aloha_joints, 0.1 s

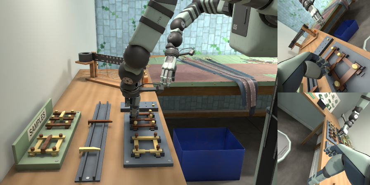R joints 105 77 46 131 31 2 -115, 328 -208 68, -1 0 -100, 36 93 -1, 81, tips 13 -10 103, 18 89 104, 3 90 105, -11 90 102. L joints 110 -1 -7 90 -46 -12 -73, 476 91 46, 0 -1 -100, -8 100 0, 0, tips 11 -36 103, 22 -48 106, 5 -42 104, -9 -36 47. Torso joints 817. Base. Camera 440 859 399, 3 -94 -34, -100 -3 1
[1.917, -0.023, -0.122, 1.570, -0.796, -0.214, -1.277, 0.00, 0.011, -0.036, 0.103, 0.022, -0.048, 0.106, 0.005, -0.042, 0.104, -0.009, -0.036, 0.047, 1.825, 1.339, 0.804, 2.291, 0.535, 0.030, -2.007, 1.00, 0.013, -0.010, 0.103, 0.018, 0.089, 0.104, 0.003, 0.090, 0.105, -0.011, 0.090, 0.102, 0.817, 0.000, 0.000, 0.000]

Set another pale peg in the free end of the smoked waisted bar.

[1.908, -0.020, -0.123, 1.559, -0.795, -0.216, -1.278, 0.00, 0.014, -0.048, 0.098, 0.018, -0.038, 0.102, 0.004, -0.039, 0.102, -0.009, -0.036, 0.047, 1.825, 1.337, 0.805, 2.291, 0.535, 0.029, -2.006, 1.00, 0.013, -0.010, 0.103, 0.018, 0.089, 0.104, 0.003, 0.090, 0.105, -0.011, 0.090, 0.102, 0.817, 0.000, 0.000, 0.000]
